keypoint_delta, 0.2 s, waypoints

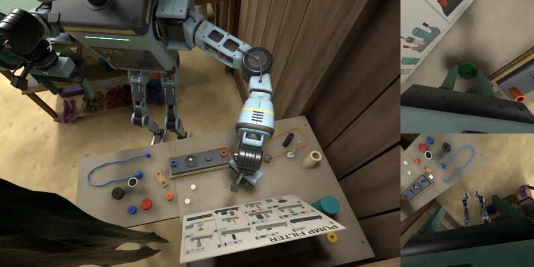R -415 513 437, 0 100 0, -99 0 17, 110. L 117 852 266, 1 100 0, -71 1 71, 41. Base. Camera 889, -5 87 48, 100 6 0

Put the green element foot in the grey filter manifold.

R500500500 L467481513513500498487501500 B500500500
